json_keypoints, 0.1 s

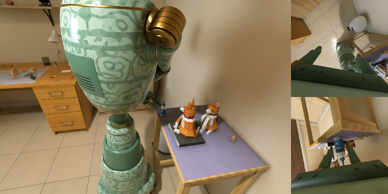R 250 -116 53, 2 -91 -42, 100 2 0, 46. L 454 242 365, 0 0 -100, 0 -100 0, 110. Base. Camera -434 -483 606, 70 48 -53, 58 -81 3
{"right": {"points": [248.1, -7.7, 103.1, 217.3, -117.2, 52.6, 283.6, -115.7, 52.6]}, "left": {"points": [454.5, 242.2, 484.9, 454.4, 177.1, 364.9, 454.4, 307.1, 364.9]}, "base": [0.0, 0.0, 0.000]}

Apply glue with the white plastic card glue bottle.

{"right": {"points": [247.5, -32.4, 92.5, 216.9, -141.9, 41.8, 283.2, -140.4, 41.8]}, "left": {"points": [454.6, 241.9, 484.9, 454.5, 176.9, 364.9, 454.5, 306.9, 364.9]}, "base": [0.1, 0.1, 0.000]}
